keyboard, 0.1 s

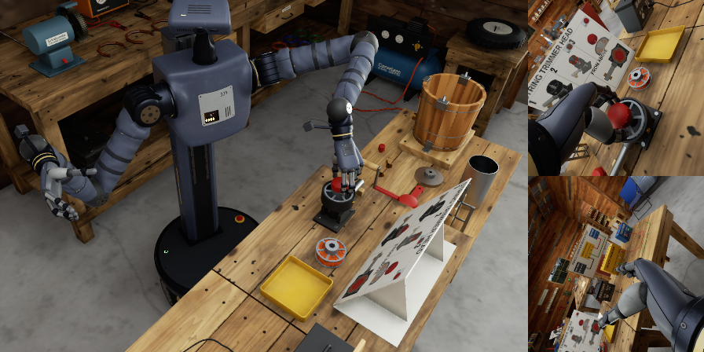R -419 802 812, 97 -3 -25, -23 25 -94, 96, tips 15 -12 123, 21 106 124, 4 106 125, -13 107 122, -28 104 102. L 258 969 1038, 1 100 1, -29 -1 96, 57, tips 15 -11 124, 24 -82 125, 7 -83 126, -9 -40 66, -21 -39 59. Base. Camera 1971, 2 67 74, 100 -3 0

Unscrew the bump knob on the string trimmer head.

L> a1 s1 e8 x9 thumb 0 -1 0 index 0 1 0 middle 1 1 0
